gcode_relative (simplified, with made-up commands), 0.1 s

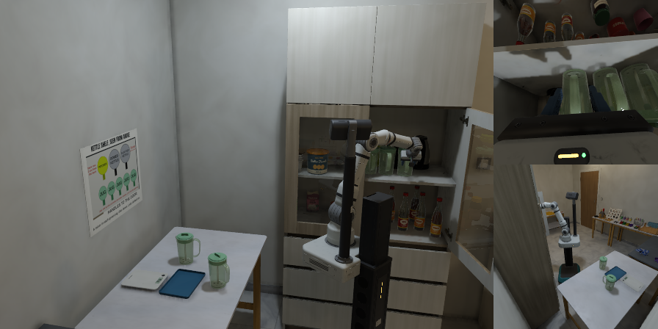R 50 -624 581, 43 -58 -69, 80 60 0, 52. Base. Camera -1161 1678 1255, 74 -62 -27, -64 -77 -1

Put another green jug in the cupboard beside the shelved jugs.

G91 G1 X8.8 Y20.1 Z-5.4 A1.2 B1.5 C1.2 S51.9
